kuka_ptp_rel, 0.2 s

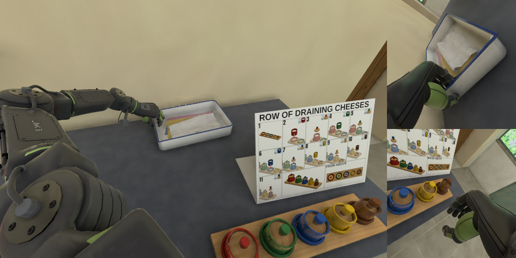R joints 93 56 -94 134 53 -80 83, 418 -168 159, 0 1 -100, 100 0 0, 28, tips 15 25 124, 21 68 125, 4 68 125, -12 69 122, -27 71 109. L joints 107 93 -135 70 149 -36 -95, 400 632 38, 23 17 -96, -84 53 -11, 15, tips 16 -33 124, 21 -63 125, 4 -63 125, -12 -64 122, -28 -65 109. Torso joints 402. Base. Head 45 42. Camera 80 61 578, 53 52 -67, 71 -71 0

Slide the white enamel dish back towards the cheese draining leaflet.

R: PTP_REL {A1 -0.01, A2 0.00, A3 -0.01, A4 -0.05, A5 0.01, A6 0.03, A7 -0.03}
R: GRIP(28.6)
L: PTP_REL {A1 -0.63, A2 -1.78, A3 -0.34, A4 0.37, A5 0.95, A6 1.63, A7 0.70}
L: GRIP(16.3)
L: SET_thumb({thumb_x 0.0, thumb_y 1.3, thumb_z -0.1})
